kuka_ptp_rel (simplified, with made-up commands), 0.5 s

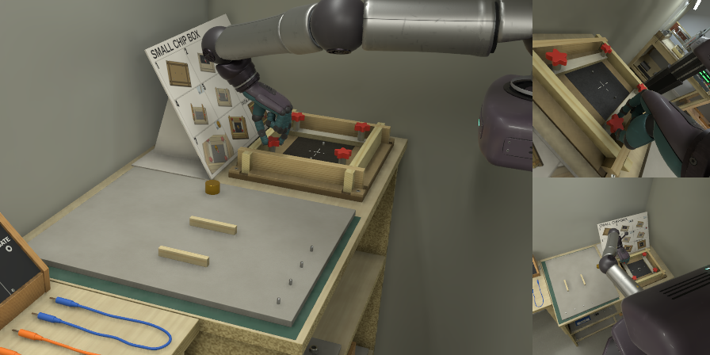R joints -12 92 -67 44 47 98 135, 586 -149 72, -1 -1 -100, -96 -29 1, 8, tips 9 31 123, 17 64 126, 7 45 62, -10 43 56, -22 42 51. Torso joints 845. Base. Camera 134 1230 630, 29 -86 -41, -94 -34 4

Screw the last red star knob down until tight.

PTP_REL {A1 -0.48, A2 0.38, A3 -0.16, A4 0.57, A5 -1.03, A6 -1.15, A7 -1.48}
GRIP(0.3)
SET_thumb({thumb_x 3.4, thumb_y 0.3, thumb_z -0.3})
